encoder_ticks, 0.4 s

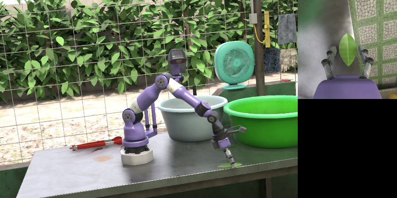R joints -5 43 90 -10 31 156, 424 80 11, 25 18 -95, 58 -81 0, 60. Camera 1061 -1320 575, -58 80 -17, 81 57 -9
1988,2536,3069,1932,2406,3824,60

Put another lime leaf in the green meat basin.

1988,2531,3069,1932,2411,3831,45
